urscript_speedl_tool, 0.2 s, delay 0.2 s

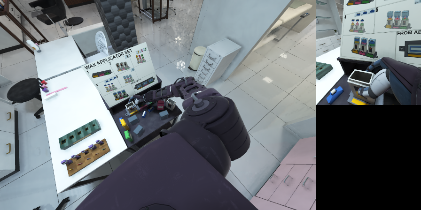R -197 687 383, -60 68 -41, -57 0 82, 35, tips 14 13 105, 20 61 106, 6 61 105, -9 35 48, -18 35 44. Base. Head -44 61. Camera 784, 0 87 48, 100 0 0

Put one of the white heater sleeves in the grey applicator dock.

speedl(in_tool([0.062, 0.001, -0.055, 0.00, 0.00, 0.00]), a=5)
rq_move(95)
set_thumb([0.000, -0.011, 0.000])
set_index([0.000, 0.025, 0.000])
set_middle([0.000, 0.028, 0.000])
set_ring([0.001, -0.006, 0.015])
set_little([-0.001, -0.005, 0.013])
set_base([0.000, 0.000, 0.00])
set_head([0.00, 0.00])
